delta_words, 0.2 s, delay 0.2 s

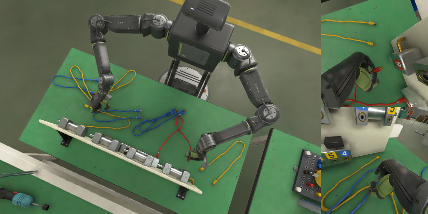R -341 1199 267, 18 90 -39, -92 1 -40, 14, tips 17 27 106, 17 68 107, 6 43 74, -10 41 66, -21 39 59. L 150 1171 1, -72 68 -12, -68 -67 28, 2, tips 18 -34 106, 18 -57 108, 7 -45 63, -10 -44 55, -22 -42 51. Base. Camera 2110, 0 97 24, 100 0 0

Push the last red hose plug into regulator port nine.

R right 0 close 1t500500500i500501500m500500500r500500500l500500500 L left 9 up 2 near 28 tipaway 6 ccw 1 tipright 3 close 2t502489495i502511494m500500500r500501500l500500500 B500500500
